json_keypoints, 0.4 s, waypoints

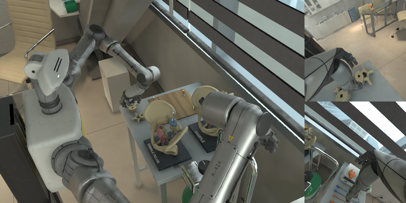R 530 -417 464, 0 0 -100, 100 0 0, 104, tips 9 -10 133, 25 112 135, 7 113 135, -11 113 131. L 428 410 55, 2 20 -98, 100 -8 0, 60, tips 12 -13 134, 26 -89 136, 7 -89 135, -11 -43 71. Base. Camera 120 -849 1117, 25 73 -64, 93 -37 -7
{"right": {"points": [530.7, -417.3, 584.4, 468.6, -417.2, 464.5, 592.3, -417.2, 464.3], "thumb": [8.8, -10.0, 133.1], "index": [24.9, 112.2, 134.9], "middle": [6.5, 112.7, 135.3], "ring": [-11.4, 113.1, 131.3]}, "left": {"points": [426.0, 385.3, 172.1, 467.9, 406.8, 54.8, 388.3, 412.9, 54.6], "thumb": [12.4, -13.0, 134.3], "index": [25.9, -88.9, 135.9], "middle": [6.6, -89.4, 135.4], "ring": [-10.7, -43.3, 71.4]}, "base": [0.0, 0.0, 0.000]}

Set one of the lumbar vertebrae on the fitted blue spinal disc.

{"left": {"points": [426.1, 384.4, 130.8, 468.0, 405.9, 13.4, 388.5, 412.0, 13.2], "thumb": [12.6, -12.7, 134.3], "index": [25.9, -89.0, 135.9]}, "base": [0.0, 0.2, 0.000]}
